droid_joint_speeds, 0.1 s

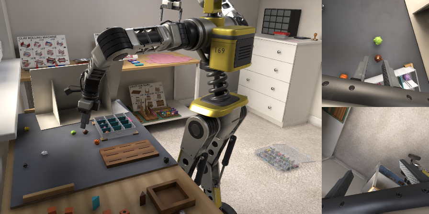R joints 126 29 -125 46 -59 92 74, 586 -317 422, 15 0 -99, -88 -45 -13, 110. L joints 70 100 -104 114 63 -51 67, 294 497 64, 19 15 -97, 65 -76 1, 33. Torso joints 465. Base. Camera -655 995 551, 66 -66 -37, -70 -71 1

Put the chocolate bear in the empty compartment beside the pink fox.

[0.00, 0.00, 0.00, 0.00, 0.00, 0.00, 0.00, 0.00, 0.08, -0.26, 0.22, -0.40, 0.78, -0.55, 1.04, 0.75, 0.000, 0.000, 0.000, 0.00]
